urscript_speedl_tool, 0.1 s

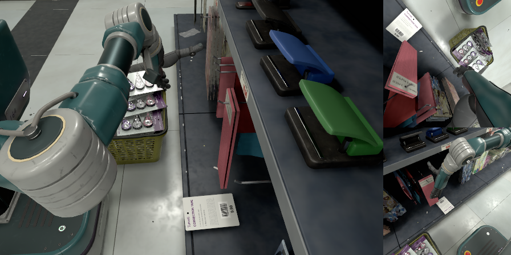R -9 408 632, 80 35 49, -52 82 24, 96, tips 15 -36 106, 21 130 107, 4 131 108, -13 131 104, -30 123 86. Camera 963, 1 70 71, 100 -1 0

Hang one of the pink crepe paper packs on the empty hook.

speedl(in_tool([0.033, 0.050, 0.026, 0.19, -0.18, 0.66]), a=5)
rq_move(0)
set_thumb([0.000, 0.000, 0.000])
set_index([0.000, 0.000, 0.000])
set_middle([0.000, 0.000, 0.000])
set_ring([0.000, 0.000, 0.000])
set_little([0.000, 0.000, 0.000])
